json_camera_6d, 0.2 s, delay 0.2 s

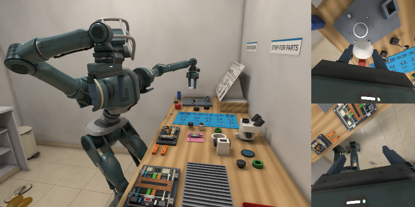R -159 -20 621, 5 96 29, -55 26 -79, 110. L 315 -145 1551, 3 96 28, 48 24 -85, 57. Base. Camera 484, -5 -96 -29
{"right": {"position": [-0.159, -0.020, 0.621], "rotation": [0.831, 0.123, -0.543, -0.555, 0.265, -0.789], "gripper": 0.110}, "left": {"position": [0.315, -0.145, 1.551], "rotation": [0.877, -0.158, 0.454, 0.480, 0.235, -0.845], "gripper": 0.057}, "base": [0.000, 0.000, 0.000]}

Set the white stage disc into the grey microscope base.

{"right": {"position": [-0.159, -0.021, 0.621], "rotation": [0.831, 0.123, -0.542, -0.554, 0.265, -0.789], "gripper": 0.110}, "left": {"position": [0.325, -0.074, 1.600], "rotation": [0.835, -0.185, 0.519, 0.549, 0.225, -0.805], "gripper": 0.047}, "base": [0.000, 0.000, 0.000]}
